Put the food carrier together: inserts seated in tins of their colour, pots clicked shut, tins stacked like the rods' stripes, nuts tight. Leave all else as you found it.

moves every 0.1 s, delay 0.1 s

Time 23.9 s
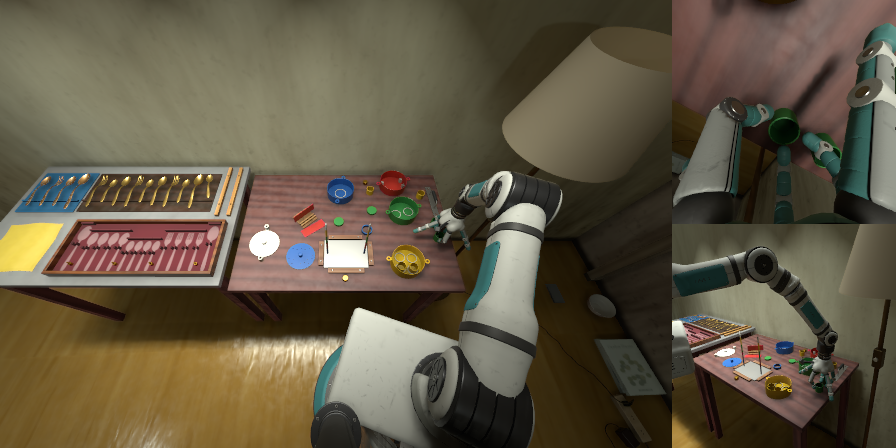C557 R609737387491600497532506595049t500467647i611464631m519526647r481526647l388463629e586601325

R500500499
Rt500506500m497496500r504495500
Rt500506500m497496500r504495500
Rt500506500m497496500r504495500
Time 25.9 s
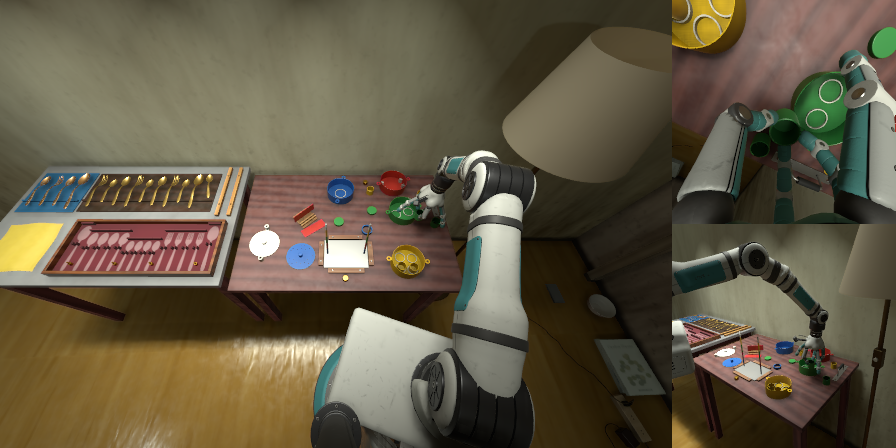C557 R583720408487599496534508594035t500475647i593470643m516521647r486520647l406469643e571598329

R464499527500501502500
R470503522
R477506517500500501500
R487507509
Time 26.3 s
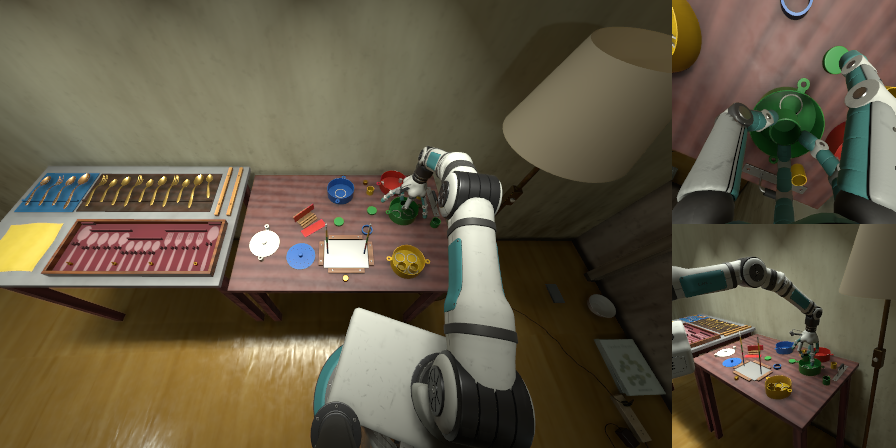C557 R569721418485599495534509593035t500475647i593470643m516521647r486520647l406469643e565609333

R496508502
hold
R501500499
R501499499
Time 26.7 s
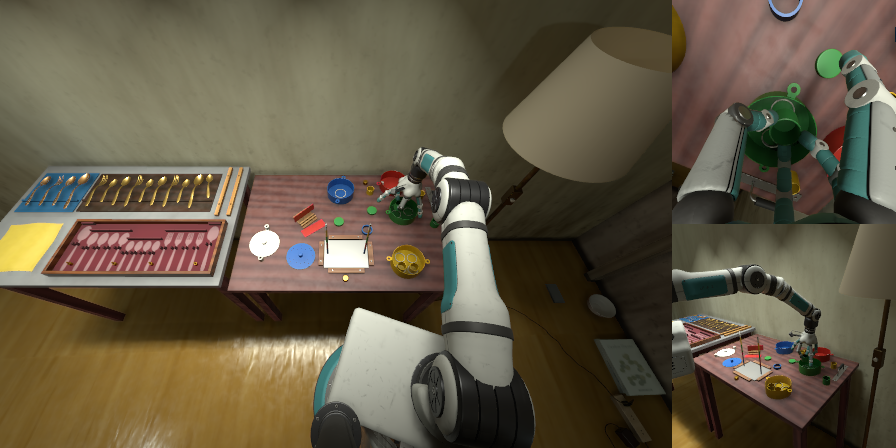C557 R568724419485599496534509593035t500475647i593470643m516521647r486520647l406469643e564612333

hold
hold
hold
R501503498
R501508498
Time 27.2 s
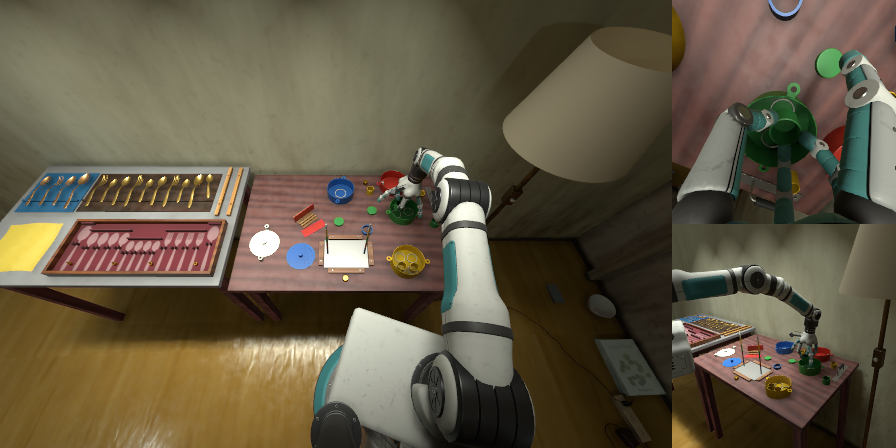C557 R568725419485599496534509594035t500475647i593470643m516521647r486520647l406469643e564613333

R500515498501500500500
R500519498
R501519498
R501515498
